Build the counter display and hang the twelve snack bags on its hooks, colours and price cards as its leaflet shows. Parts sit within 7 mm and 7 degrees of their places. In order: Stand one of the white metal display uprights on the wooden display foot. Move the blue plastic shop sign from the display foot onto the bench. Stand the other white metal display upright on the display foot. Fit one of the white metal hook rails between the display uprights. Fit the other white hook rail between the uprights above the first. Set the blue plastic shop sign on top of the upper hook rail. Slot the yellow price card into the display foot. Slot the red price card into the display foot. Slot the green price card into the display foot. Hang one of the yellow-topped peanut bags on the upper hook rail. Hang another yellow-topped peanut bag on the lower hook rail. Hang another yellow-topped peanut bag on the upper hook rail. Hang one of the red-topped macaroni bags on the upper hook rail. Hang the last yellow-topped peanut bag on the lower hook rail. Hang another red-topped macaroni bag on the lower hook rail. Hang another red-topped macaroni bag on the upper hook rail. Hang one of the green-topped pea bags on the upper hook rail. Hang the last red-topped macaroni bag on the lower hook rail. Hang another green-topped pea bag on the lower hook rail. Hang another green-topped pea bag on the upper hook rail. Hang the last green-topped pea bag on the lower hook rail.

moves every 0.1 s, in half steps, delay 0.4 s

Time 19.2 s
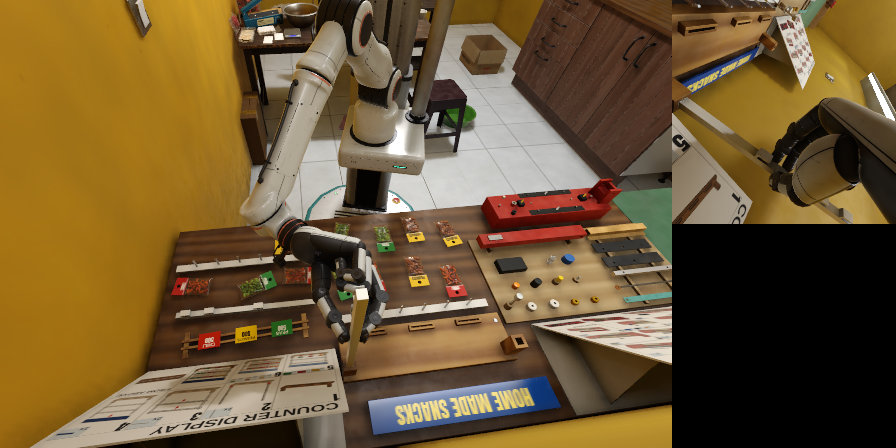C552 R509626291516497401599505515009t521550677i534581678m508580677r486561580l469559573e504562426

hold
R500500503
R500492503
R500482503
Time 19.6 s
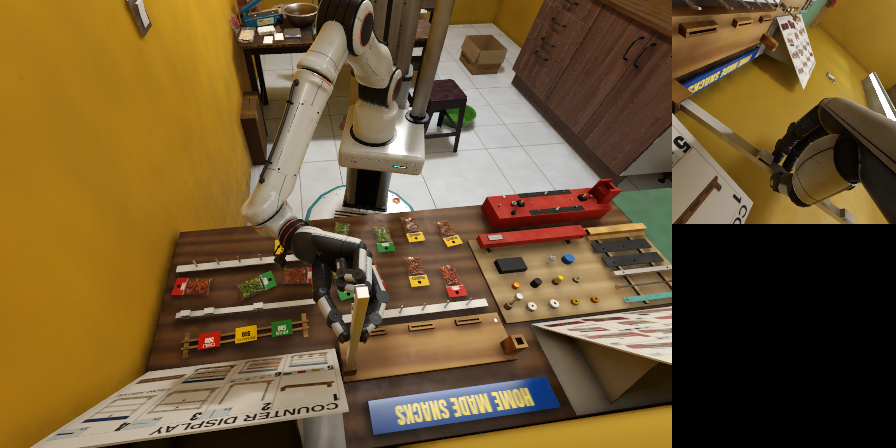C552 R509627291517498402598505517010t520550677i534581678m508580677r486561580l469559573e503563425

R501474501
R501478504
hold
hold
R500498500
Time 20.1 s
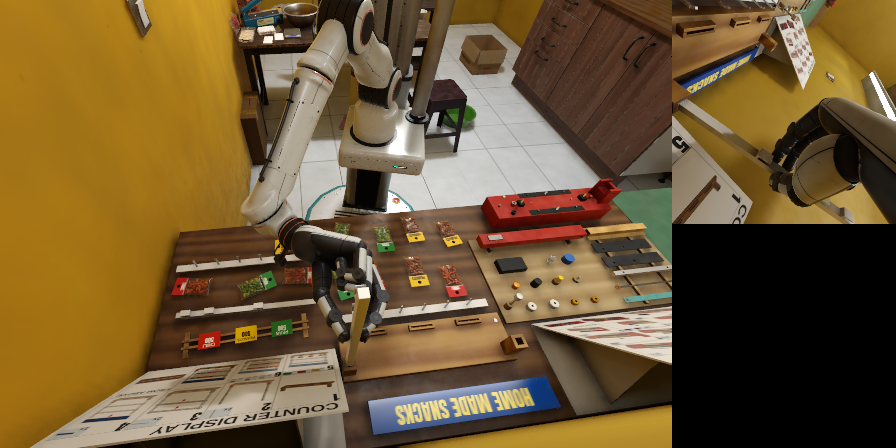C552 R509626291517499402598505517010t521550677i534581678m509581677r486561580l469559573e504562426

R500498500
R500506503497500500500
R497514506496498498500
R498516504
